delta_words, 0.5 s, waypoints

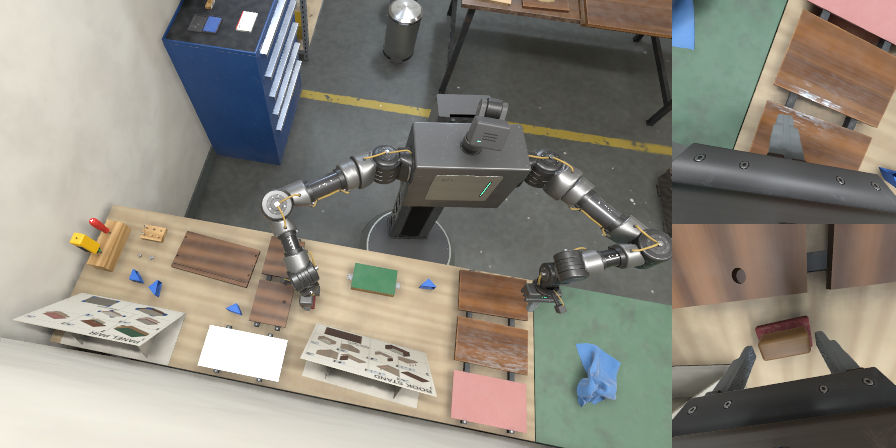R -85 1474 340, 0 100 -1, 7 1 100, 84. L 707 1379 280, -1 94 -33, -100 0 3, 0. Base. Camera 1518, 1 92 40, 100 -1 0

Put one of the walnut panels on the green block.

R right 85 up 38 near 25 ccw 13 tipleft 1 close 19 L right 7 down 14 near 28 tipaway 3 cw 2 open 1 B500500500
